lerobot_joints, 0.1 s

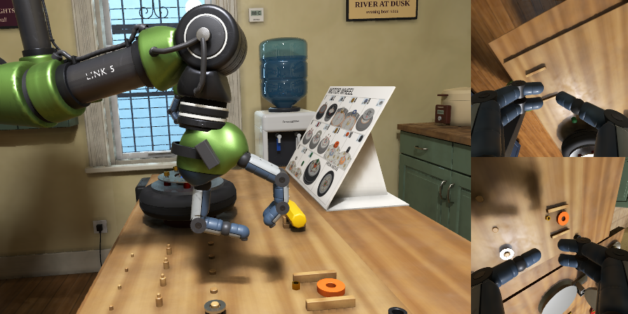R joints 13 8 95 -5 -113 -9, 547 -340 104, 48 -11 -87, 87 -6 49, 22, tips 0 -20 130, 12 19 131, -12 19 131. L joints 30 -3 118 34 -91 129, 445 361 169, 0 0 -100, 87 -49 0, 16, tips 0 17 129, 12 -16 131, -12 -15 131. Torso joints 777. Base. Camera 486 -800 284, 7 98 -18, 100 -8 -4
{"right_j1.pos": 13.4, "right_j2.pos": 8.0, "right_j3.pos": 95.1, "right_j4.pos": -5.4, "right_j5.pos": -113.2, "right_j6.pos": -8.8, "right_grip.pos": 17, "right_thumb_x.pos": 0.0, "right_thumb_y.pos": -19.9, "right_thumb_z.pos": 129.8, "right_index_x.pos": 11.5, "right_index_y.pos": 19.1, "right_index_z.pos": 130.6, "right_middle_x.pos": -11.5, "right_middle_y.pos": 18.7, "right_middle_z.pos": 130.6, "left_j1.pos": 30.1, "left_j2.pos": -2.5, "left_j3.pos": 117.5, "left_j4.pos": 33.5, "left_j5.pos": -91.4, "left_j6.pos": 128.9, "left_grip.pos": 13, "left_thumb_x.pos": 0.0, "left_thumb_y.pos": 17.1, "left_thumb_z.pos": 129.5, "left_index_x.pos": 11.5, "left_index_y.pos": -16.1, "left_index_z.pos": 131.0, "left_middle_x.pos": -11.5, "left_middle_y.pos": -15.4, "left_middle_z.pos": 130.5, "t1.pos": 777.2, "forward.pos": 0.0, "left.pos": 0.0, "turn_left.pos": 0.0}

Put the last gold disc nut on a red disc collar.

{"right_j1.pos": 14.3, "right_j2.pos": 10.5, "right_j3.pos": 90.7, "right_j4.pos": 2.8, "right_j5.pos": -113.3, "right_j6.pos": 3.2, "right_grip.pos": 17, "right_thumb_x.pos": 0.0, "right_thumb_y.pos": -20.0, "right_thumb_z.pos": 129.7, "right_index_x.pos": 11.5, "right_index_y.pos": 19.2, "right_index_z.pos": 130.6, "right_middle_x.pos": -11.5, "right_middle_y.pos": 18.8, "right_middle_z.pos": 130.5, "left_j1.pos": 30.1, "left_j2.pos": -2.5, "left_j3.pos": 117.5, "left_j4.pos": 33.5, "left_j5.pos": -91.5, "left_j6.pos": 128.9, "left_grip.pos": 13, "left_thumb_x.pos": 0.0, "left_thumb_y.pos": 17.4, "left_thumb_z.pos": 129.5, "left_index_x.pos": 11.5, "left_index_y.pos": -16.0, "left_index_z.pos": 131.0, "left_middle_x.pos": -11.5, "left_middle_y.pos": -15.4, "left_middle_z.pos": 130.2, "t1.pos": 777.2, "forward.pos": 0.0, "left.pos": 0.1, "turn_left.pos": 0.0}
